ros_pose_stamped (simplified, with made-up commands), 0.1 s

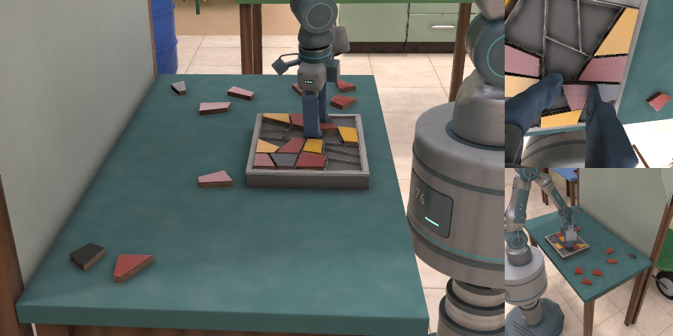R 314 -192 52, -13 -16 -98, -59 -78 20, 43. Base. Camera 870 1006 604, -29 -85 -45, -94 33 -2
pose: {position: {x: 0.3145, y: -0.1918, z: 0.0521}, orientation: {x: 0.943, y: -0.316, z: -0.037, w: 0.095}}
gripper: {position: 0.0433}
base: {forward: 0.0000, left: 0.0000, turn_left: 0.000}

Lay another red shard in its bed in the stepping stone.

pose: {position: {x: 0.3145, y: -0.1919, z: 0.0520}, orientation: {x: 0.943, y: -0.316, z: -0.037, w: 0.095}}
gripper: {position: 0.0583}
base: {forward: 0.0002, left: 0.0000, turn_left: 0.000}
